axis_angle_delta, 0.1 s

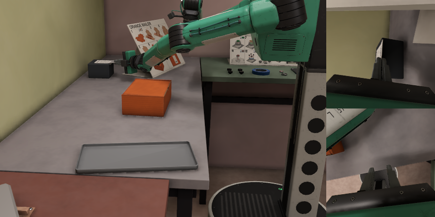R 421 -137 180, 9 2 -100, -1 -100 -2, 30. L 786 -288 80, 82 -55 -14, -12 7 -99, 0. Base. Camera 333 1535 465, 11 -94 -32, -99 -12 1

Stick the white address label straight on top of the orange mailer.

right position: 0.0 0.0 0.0
left position: 0.0 0.0 0.4; rotation: 0.66 0.75 0.00 0.1; gripper: 0.0
base: 0.0 0.0 0.0
